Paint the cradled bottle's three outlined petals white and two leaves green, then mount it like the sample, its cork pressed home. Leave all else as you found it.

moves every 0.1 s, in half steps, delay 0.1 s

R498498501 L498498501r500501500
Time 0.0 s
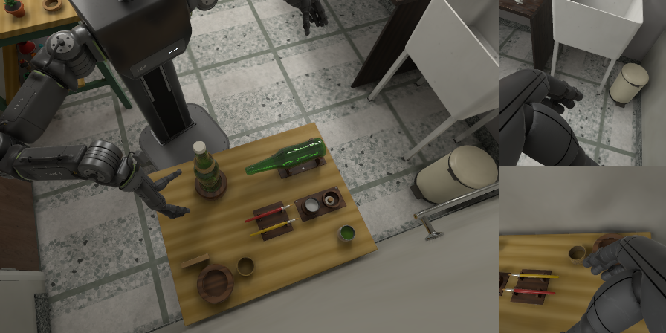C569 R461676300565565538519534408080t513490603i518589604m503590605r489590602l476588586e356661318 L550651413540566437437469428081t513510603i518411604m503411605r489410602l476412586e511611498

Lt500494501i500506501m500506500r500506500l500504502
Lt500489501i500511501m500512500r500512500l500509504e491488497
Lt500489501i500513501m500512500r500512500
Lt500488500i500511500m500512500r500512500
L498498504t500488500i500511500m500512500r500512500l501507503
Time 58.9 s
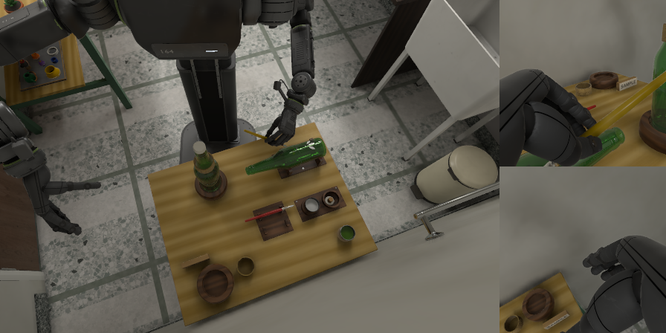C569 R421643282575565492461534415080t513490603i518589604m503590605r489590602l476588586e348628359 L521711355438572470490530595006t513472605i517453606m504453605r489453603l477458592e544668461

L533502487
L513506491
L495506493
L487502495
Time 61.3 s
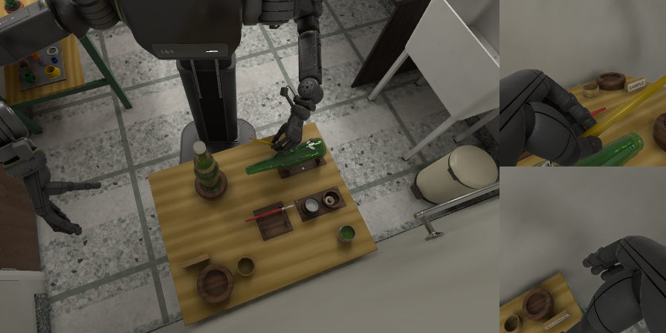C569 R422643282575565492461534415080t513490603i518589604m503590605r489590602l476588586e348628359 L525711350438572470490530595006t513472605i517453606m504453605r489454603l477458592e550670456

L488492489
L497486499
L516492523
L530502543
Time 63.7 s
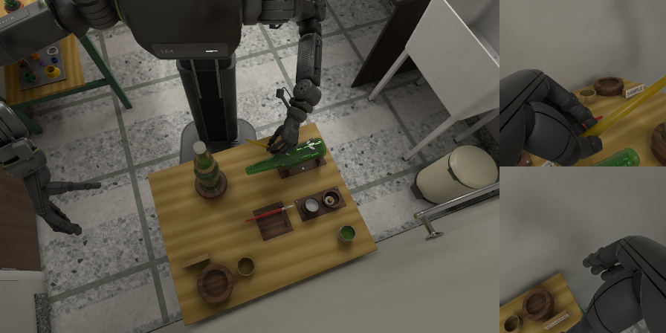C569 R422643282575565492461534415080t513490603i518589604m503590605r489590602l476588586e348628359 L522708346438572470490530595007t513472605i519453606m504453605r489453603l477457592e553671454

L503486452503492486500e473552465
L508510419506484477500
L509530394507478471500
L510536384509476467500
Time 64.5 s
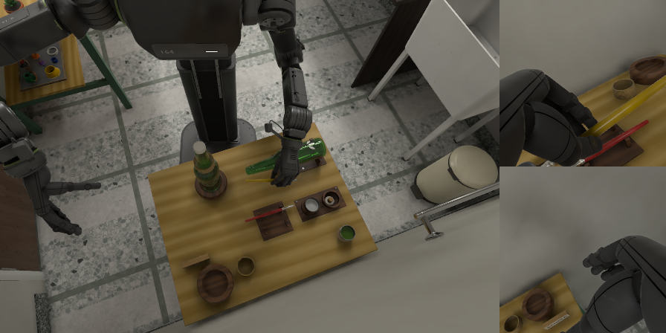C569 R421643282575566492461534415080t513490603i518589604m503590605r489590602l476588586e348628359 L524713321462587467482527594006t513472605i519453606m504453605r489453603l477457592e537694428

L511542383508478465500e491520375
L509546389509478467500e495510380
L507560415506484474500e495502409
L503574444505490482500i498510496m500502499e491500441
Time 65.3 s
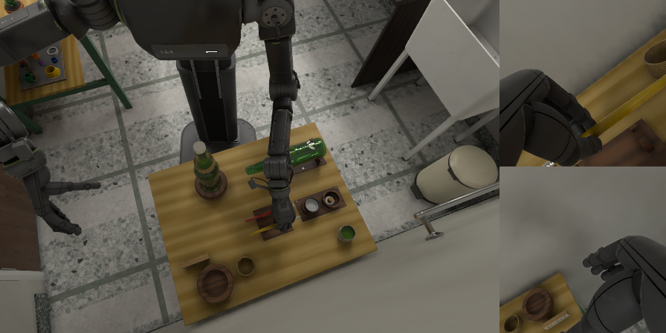C569 R421643282575565492461534415080t513490603i518589604m503590605r489590602l476588586e348628359 L527734289497595470471527592006t513472605i517454606m503453605r489453603l477457592e534699398

hold
L501500502
hold
L501500502
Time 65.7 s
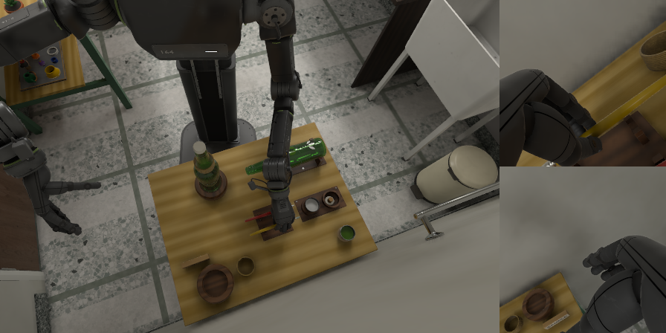C569 R421643282575565492461534415080t513490603i518589604m503590605r489590602l476588586e348628359 L527736289497595470471528592006t513472605i517454606m503453605r489453603l477457592e535699399

L501508502
L501518502502502499500
L500524500
L500522500
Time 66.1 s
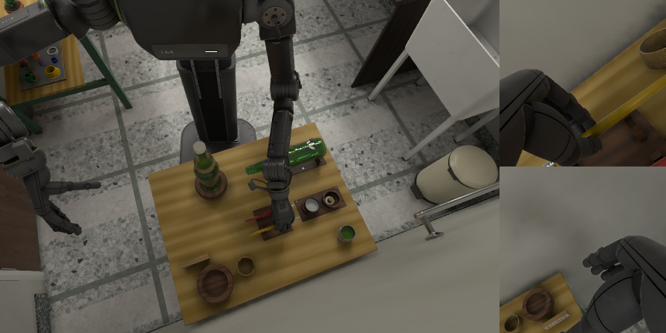C569 R421643282575565492461534415080t513490603i518589604m503590605r489590602l476588586e348628359 L527738289497595470471528592006t513472605i517454606m503453605r489453603l477457592e534699398

L501514502
hold
hold
L499500503
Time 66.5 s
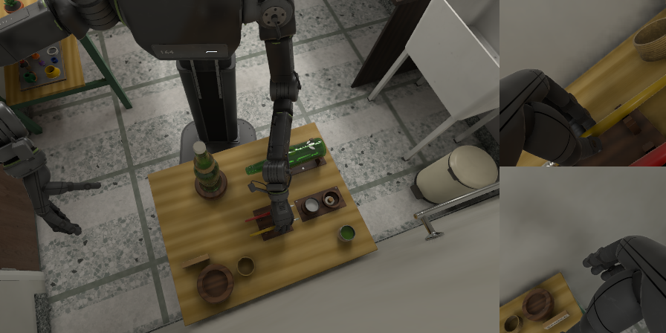C569 R421643282575565492461534415080t513490603i518589604m503590605r489590602l476588586e348628359 L527741289497596471472527592006t513472605i517454606m503453605r489453603l477457592e534699398

hold
Lt501491498i500507498m500501500
L501498502t500497499i500502499r500501500
L501496502t500501500i500499500m500499500r500499500l500499500
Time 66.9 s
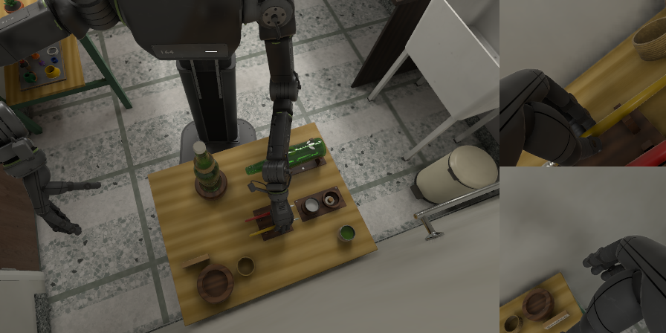C569 R421643282575565492461534415080t513490603i518589604m503590605r489590602l476588586e348628359 L527741289497596471472527592006t513472605i517454606m503453605r489453603l477457592e534699398

Lt500501500i500499500m500498500r500498500l500498500
Lt500501500i500498500m500497500r500497500l500497500
Lt500502500i500498500m500497500r500497500l500497500
Lt500505500i500493500m500494500r500493500l500493500
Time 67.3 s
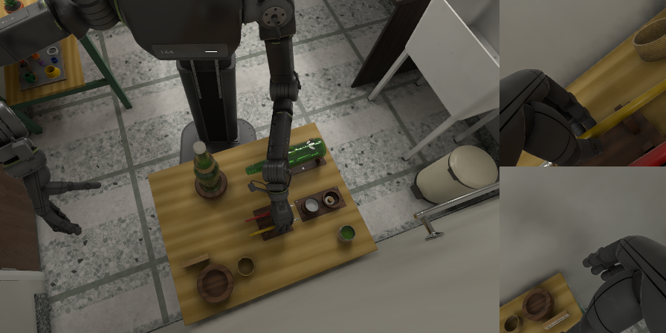C569 R421643282575565492461534415080t513490603i518589604m503590605r489590602l476588586e348628359 L527741289497596471472527592010t513474605i517452606m503451605r489452603l477456592e534699398

Lt500507500i500490500m500492500r500490500l500486500
L501496502t500504500i500492499l500490500
L501480504r500496499l500493500
L501460509t500499500i501500500m500499500r500500499l500497500
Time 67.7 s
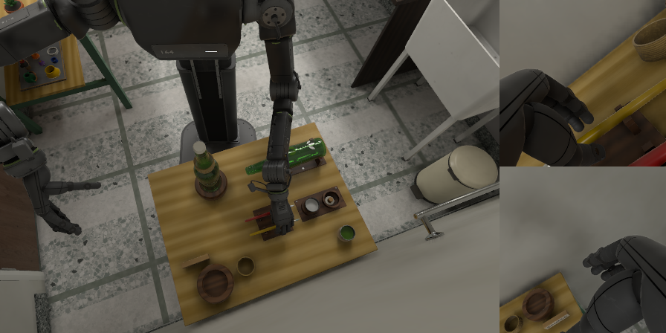C569 R421643282575565492461534415080t513490603i518589604m503590605r489590602l476588586e348628359 L527741289497596471472527592024t513480605i517443606m503444605r489443603l477444592e534699398

L504438519499500498500t500501500i501498500m500498500r500499500l500495500
L508428536498498497500r500498500
L512436567495498496500t500506500i500494500m500494500r500493500l500493500
L515448596493496493500t500501500i500499500m500499500r500498500l500499500
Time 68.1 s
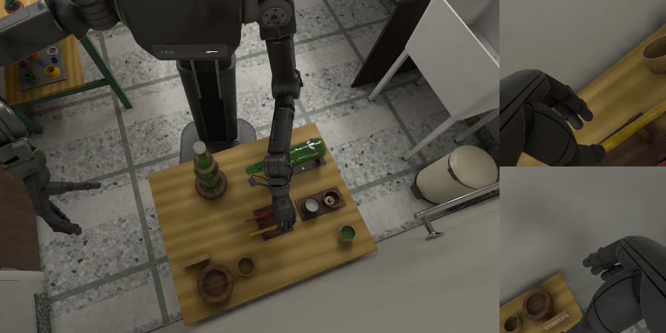C569 R421643282575565492461534415080t513490603i518589604m503590605r489590602l476588586e348628359 L528732292498595470472528592026t513480605i518441605m503441605r489441602l477439592e536698401

L520460617492496491500t500506500i500494500m500494500r500494500l500494500
L521464626492496491500t500501500i500499500m500499500r500499500l500499500
L523468628492496491500t500507500i500493500m500493500r500494500l500493500e506464632
L521468626492494491500t500501500i500499500m500499500r500499500l500499500e498454635
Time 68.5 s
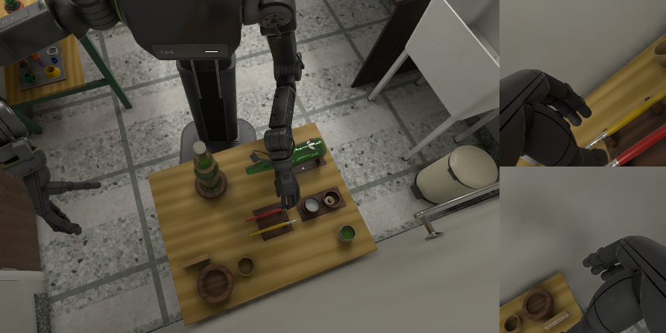C569 R421643282575565492461534415080t513490603i518589604m503590605r489590602l476588586e348628359 L531723310503594466471534590036t512485605i518436605m503436605r489436602l477434592e538696420

L521468626492494491500t500506500i500494500m500494500r500494500l500494500
L521468626492494491500t500501500i500499500m500499500r500499500l500499500
L523468628492496491500t500507500i500494500m500494500r500494500l500494500
L521472626490496490500t500502500i500499500m500499500r500499500l500499500e462404628
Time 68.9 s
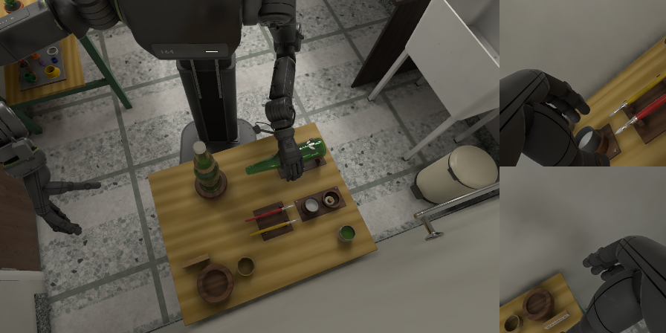C569 R421643282575565492461534415080t513490603i518589604m503590605r489590602l476588586e348628359 L535717332509592461470540587045t512489605i518432606m503432605r489431602l477429592e537687444

L520492613492496491500t500507500i500493500m500493500r500493500l501497500e462406607
L516518593493496493500t500510500i500490500m500489500r500490500l500492497e450424578
L510540561t500515499i500487500m500484500r500486500l500488495e446462542
L504548531t500513499i500488500m500487500l500491496e454492515
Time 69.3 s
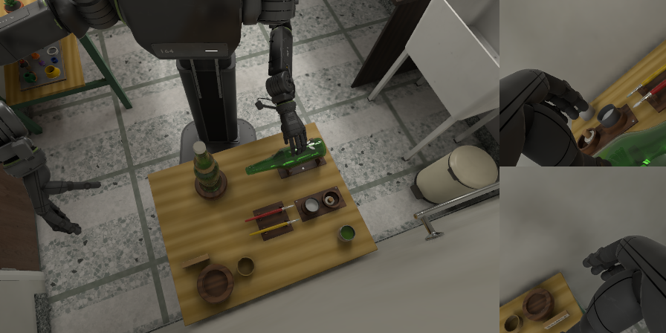C569 R421643282575565492461534415080t513490603i518589604m503590605r489590602l476588586e348628359 L539715351515589456470546584058t512496605i518425606m503425606r489425602l477424591e530671464

L501534509i500492499r500492500l500494497
L501518502l499495497
hold
hold
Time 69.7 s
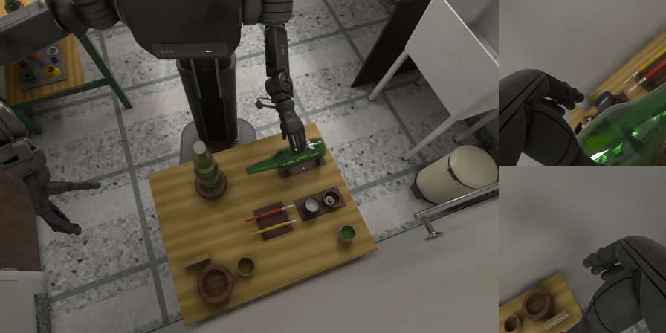C569 R421643282575565492461534415080t513490603i518589604m503590605r489590602l476588586e348628359 L539721355515588456470547583081t512508604i518413605m503413606r489413602l477417588e524671465

hold
hold
Lt501503499i500496498m500498499
Lt501510495i500488494m500492496r500496498l499495498
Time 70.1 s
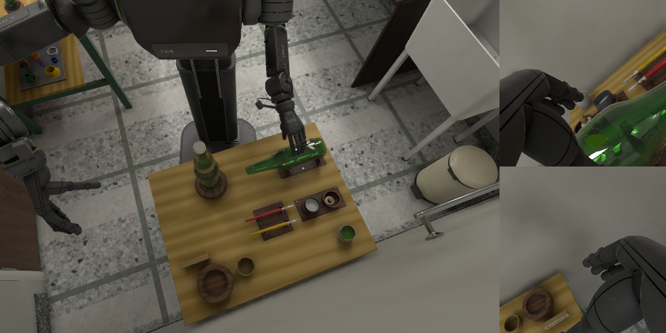C569 R421643282575565492461534415080t513490603i518589604m503590605r489590602l476588586e348628359 L539721355515588456470547583081t512508604i518413605m503412606r489412602l477416588e524671465

Lt500517491i500482490m500484491r500489494l499491495
Lt499519488i500480486m500483489r500481488l498485488
Lt500514489i500485488r501484490l499485488
Lm500491493l498487487
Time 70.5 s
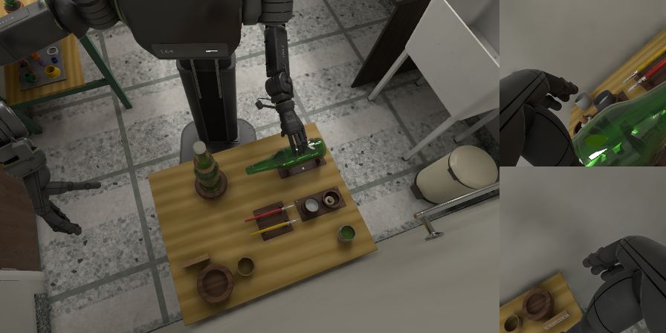C569 R421643282575565492461534415080t513490603i518589604m503590605r489590602l476588586e348628359 L539721355515588456470547583081t513524596i518398598m503399598r489402597l476408583e524671465

Lr500494495
Ll499496495
L501502502t500498502i500503503m500503503r500502501l501502502
L504514495i500501501m500501501r500503503
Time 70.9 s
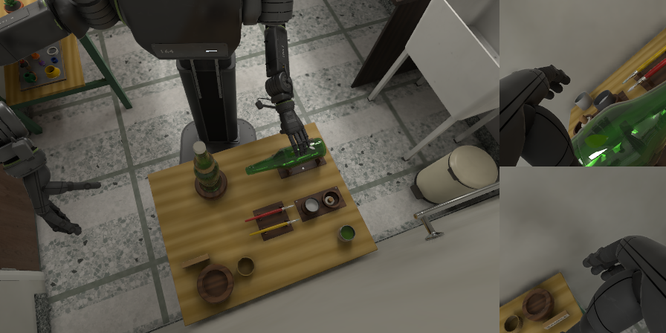C569 R421643282575565492461534415080t513490603i518589604m503590605r489590602l476588586e348628359 L539721355515588456470547583081t513531589i518390590m503390591r489390589l474395570e524671465

L506528488t500491506i499505503m500503501r500505505l501504505
L509540482t500496503i500504503m500504503r500503502l500501502
L510544479t500495504i500505504m500505504r500506504l501502502
L508542480t500500501r500506504l501504504
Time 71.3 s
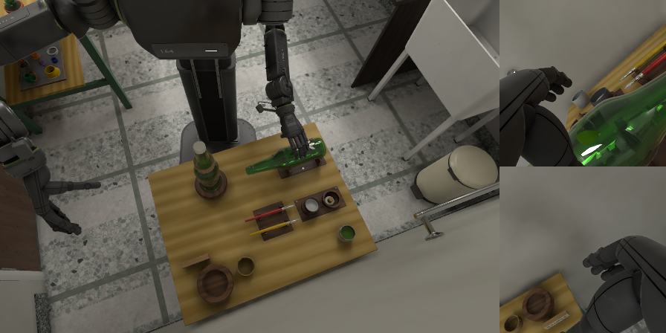C569 R421643282575565492461534415080t513490603i518589604m503590605r489590602l476588586e348628359 L540725353515588456470547583081t513525594i518394593m503393593r490395593l475398574e524674463

L507538483t500498502i500505503m500505503
L507534485i500505504m500505504r500504503l500503503
L506528488t499498501l500503503
L504518492t499498502i500503503m500503503
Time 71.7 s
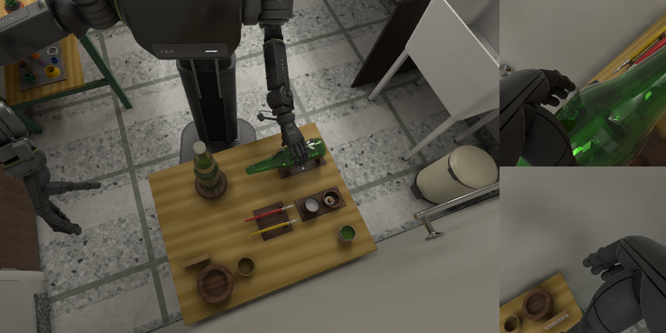C569 R421643282575565492461534415080t513490603i518589604m503590605r489590602l476588586e348628359 L541733349515588456470547583081t513523596i518400597m503399598r490401597l476402578e522679458

Lt500497502i500502501m500502501
L501502502t500496502i500503501
Lt500491503i500508503m500505501r500507504l500507505
Lt500498501i500505503m500505503r500505503l500504503
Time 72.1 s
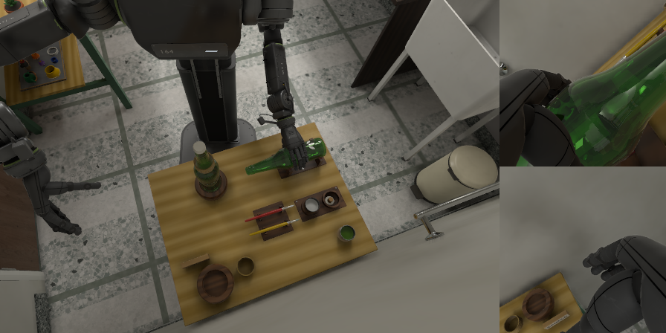C569 R421643282575565492461534415080t513490603i518589604m503590605r489590602l476588586e348628359 L542735348515588456470547583081t513520599i518403600m503402601r490402598l476404580e522680456

Lt500498502r500505503l500504503
Lt500500501i500502502m500503503r500505502l500505503
Lt500498501i500505502m500505502r500505501
Lt500494502i500505502m500505501r500505501
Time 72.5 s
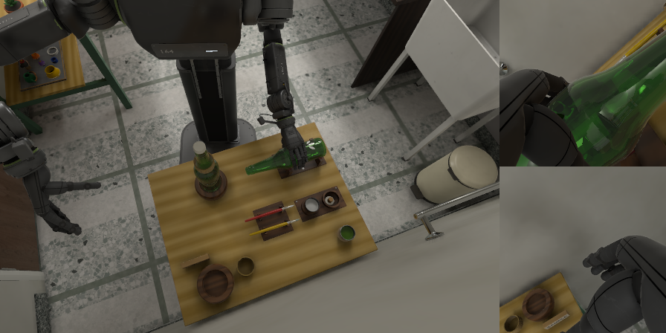C569 R421643282575565492461534415080t513490603i518589604m503590605r489590602l476588586e348628359 L542735348515588456470547583081t513516601i518408603m503407604r490408601l476410584e522680457

Lt500495503i500501501m500505501r500505500
Li500498499m500505500r500505500
Lt500497501m500506500r500505500
Lt501500500m500505500r500505500
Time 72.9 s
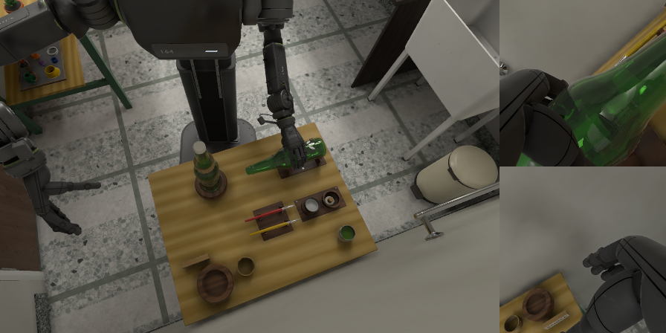C569 R421643282575565492461534415080t513490603i518589604m503590605r489590602l476588586e348628359 L542735348515588456470547583081t512511603i518409603m503413605r490415602l476414586e522680457

Lm500506500r500505500
Lt500501500m500506500r500505500l500496498
Lm500505500r499500500
Lt500488503i500505502m500502500r500501500
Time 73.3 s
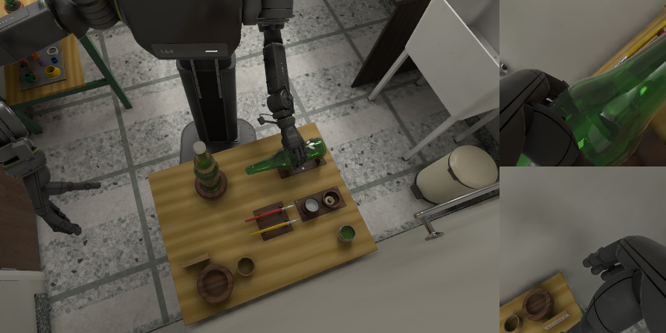C569 R421643282575565492461534415080t513490603i518589604m503590605r489590602l476588586e348628359 L542735348515588456470547583081t513512603i517409603m503420605r490420602l476413586e522680457

Lt501472504i500512503m500505500r500503500l500501501
Lt502458502i500519505m500509500r500506501l500503502
Lt502457499i500521504m500513499r500508501
Lt502461499m500514499r500509501l500502501
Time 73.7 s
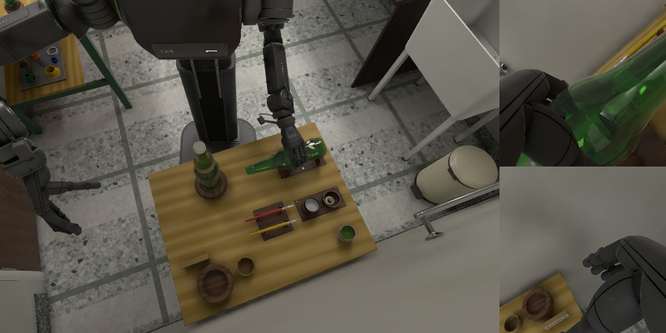C569 R421643282575565492461534415080t513490603i518589604m503590605r489590602l476588586e348628359 L542735348515588456470547583075t513504605i517413605m503420605r490419602l476411585e522680457

Li499523504l500502501
Lt501462499i499521504l500501500
Ll500499499
hold
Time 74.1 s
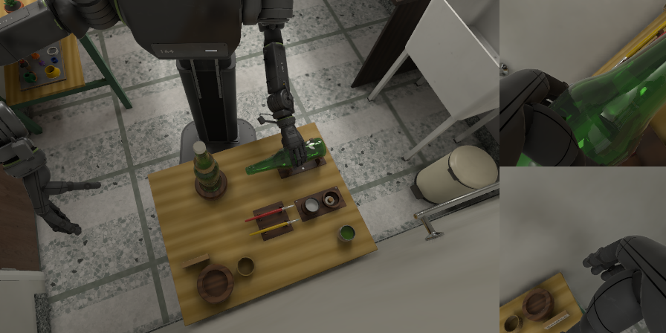C569 R421643282575565492461534415080t513490603i518589604m503590605r489590602l476588586e348628359 L542735348515588456470547583075t513504605i517411604m503421605r489420602l476414587e522680457

L501500502l500497498
L501486502
L500466500
L496440491498500504500
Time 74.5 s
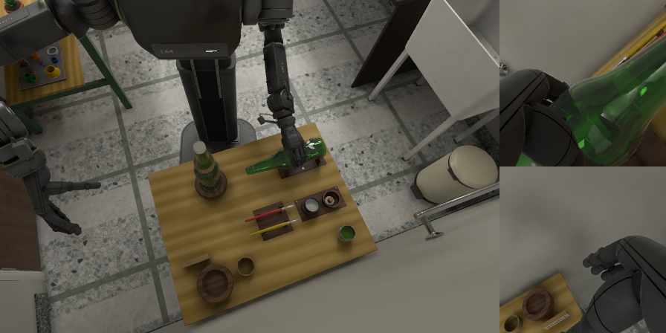C569 R421643282575565492461534415080t513490603i518589604m503590605r489590602l476588586e348628359 L542734348515588456470547583075t513504605i517412605m503422605r489421603l476412585e523680457

L488418479496500512500
L479402463493502522500
L470396450492504530500e596498470
L463396436491506536500
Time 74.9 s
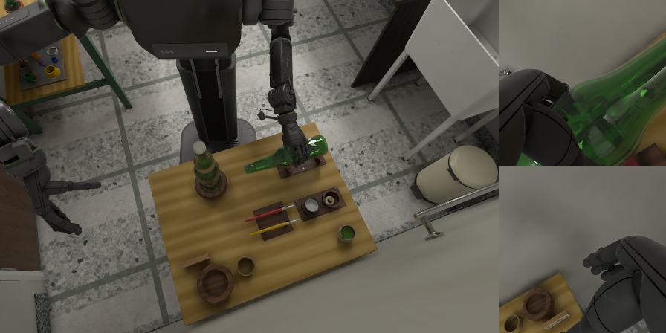C569 R421643282575565492461534415080t513490603i518589604m503590605r489590602l476588586e348628359 L540722345510589455467546583075t513505604i517413605m503422606r489421603l476411584e532678457

L457404427490506538500t499461499m501511499r501506500
L453420421490506541500
L448438414490506541500
L445458407490506541500
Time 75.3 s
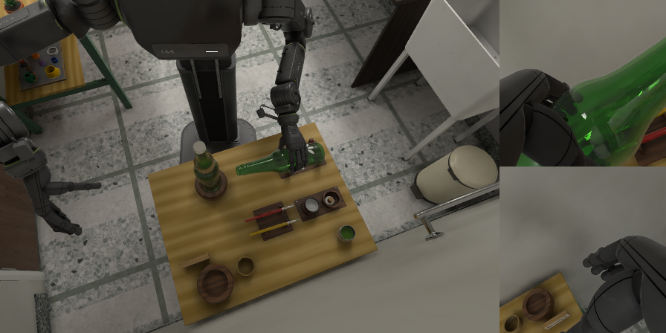C569 R422643282575566492461534415080t513490603i518589604m503590605r489590602l476588586e348628359 L532706332488586450459542581075t513505604i517413605m503422606r489421603l476411584e546682447

L442474402490506541500
L441486397488504542500
L441490397488504542500e472546396
L440490398488504542500e468538398
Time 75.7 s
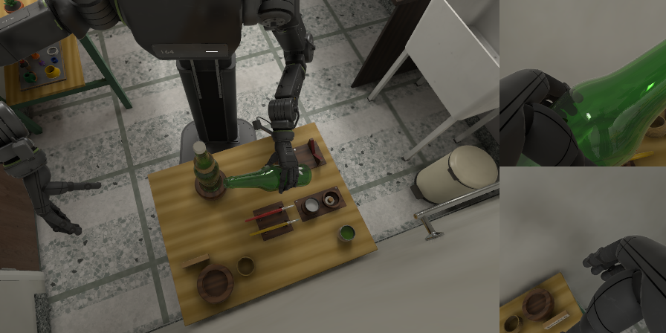C569 R422643282575566492461534415080t513490603i518589604m503590605r489590602l476588586e348628359 L522700317468578447453536581074t512505604i517413605m503422606r489421603l476411584e546691428

L438490397488504542500
L438492397489504544500
L438492397489506544500
L438492397488506542500
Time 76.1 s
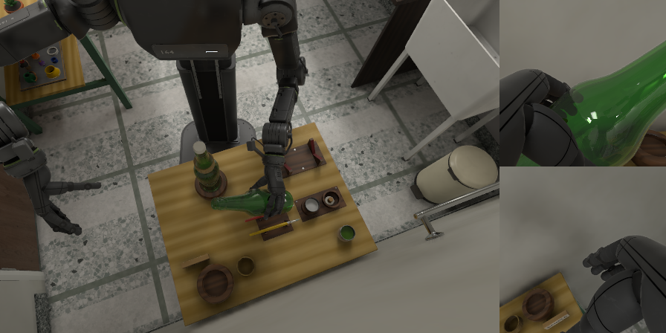C569 R422643282575566492461534415080t513490603i518589604m503590605r489590602l476588586e348628359 L509699296446561443446527580074t511505604i517413605m503422606r489421602l476411584e539697410

L438492397488504542500t503461499r501507500e465502400
L438492397488504542500e468494398
L438492397490504541500e466488397
L438494397491504543500e458482397
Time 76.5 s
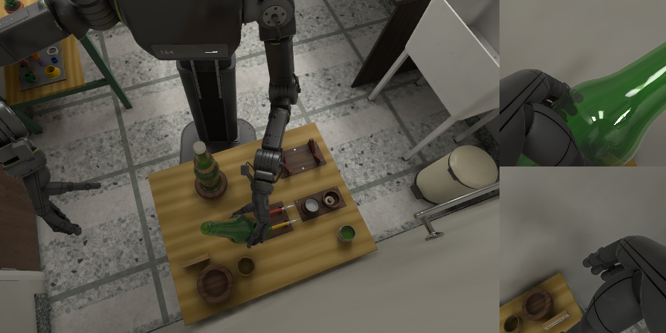C569 R421643282575566492461534415080t513490603i518589604m503590605r489590602l476588586e348628359 L497697277430541442443518581074t511505604i517414605m503422606r489421602l476411584e533698393

L438494397491504543500e456474394
L436494396489504544500t504461499e457464391
L435496399490504541500
L446516415492502535500
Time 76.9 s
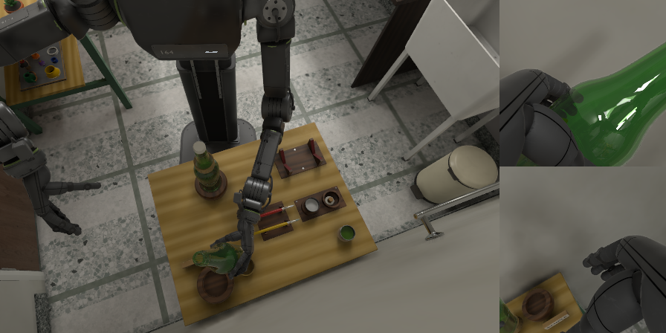C569 R421643282575565492461534415080t513490603i518589604m503590605r489590602l476588586e348628359 L486696258420518443443507582074t511505604i517414605m503422606r489421602l476411584e526694375

L461536437494500526500
L481548465496500515500
L494548487
L500532500t504461499i499517503r501508500
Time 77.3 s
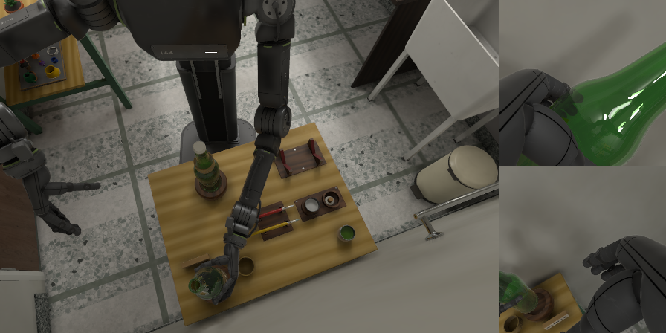C569 R421643282575565492461534415080t513490603i518589604m503590605r489590602l476588586e347628359 L477700245418501443443500582074t511505604i517414605m503422606r489421602l476411584e522685358

hold
hold
hold
hold
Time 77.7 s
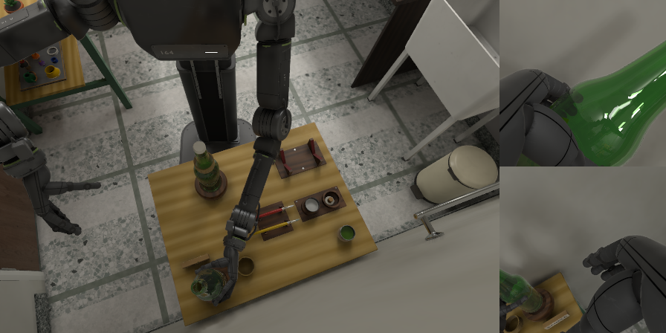C569 R421643282575565492461534415080t513490603i518589604m503590605r489590602l476588586e347628359 L477705244418500443443500582074t512505604i517413605m503422606r489421602l476411584e521684356

L502506503498500504500
L505514504496500508500
L505518504496498508500
L505518504496498505500
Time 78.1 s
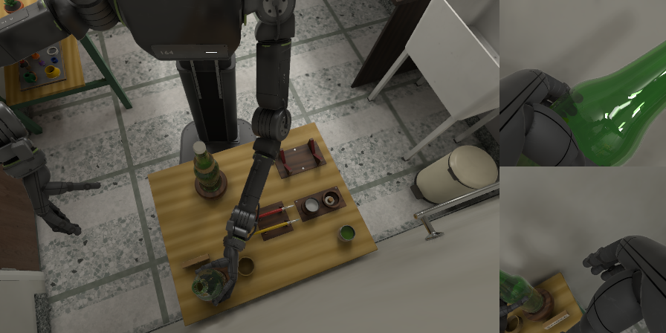C569 R421643282575565492461534415080t513490603i518589604m503590605r489590602l476588586e347628359 L477706244418498443443500582074t512505604i517413605m503422606r489421602l476411584e520683355

L502516503
L502516503
L502514503
L502512503
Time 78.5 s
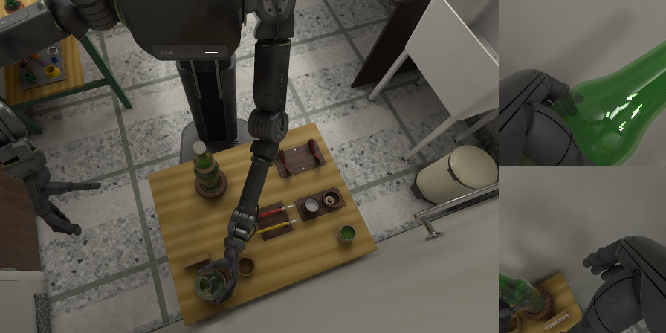C569 R421643282575565492461534415080t513490603i518589604m503590605r489590602l476588586e347628359 L478710244418495443443500582074t512505604i517413605m503422606r489421602l476411584e518681352

hold
L502500503
Lt503462499i500517503r500506501
hold
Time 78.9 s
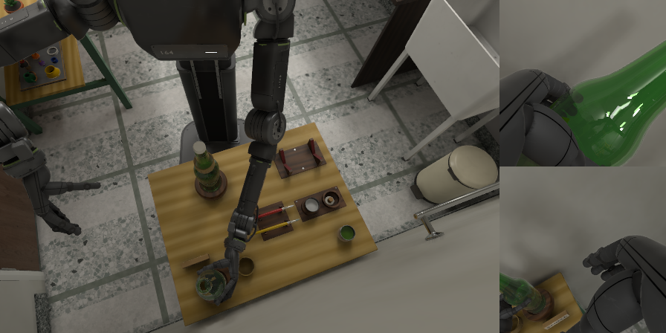C569 R421643282575565492461534415080t513490603i518589604m503590605r489590602l476588586e347628359 L478712244418495443443500582074t513505604i517413605m503422606r489421602l476411584e516679351

hold
L502498503501500502500t501471501i499513503m500508500r501505500
L502496503t500490501i500504501m500503500r500502500
Lt499500500i500499500m500499500r500499500
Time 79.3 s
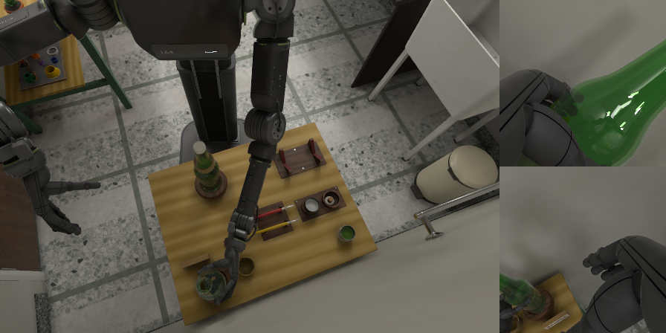C569 R421643282575565492461534415080t513490603i518589604m503590605r489590602l476588586e348628359 L478712244418495443443500582074t514505604i517413605m503422606r489422603l476411584e515679350

Lt500501500i500498499m500498500r500498500l500498499
Lt500500501i500497499m500497500r500497500l500497498
Lt500500501i500497499m500497500r500497500l500497498
Lt501502500i500492496m500493500r500492500l500495496
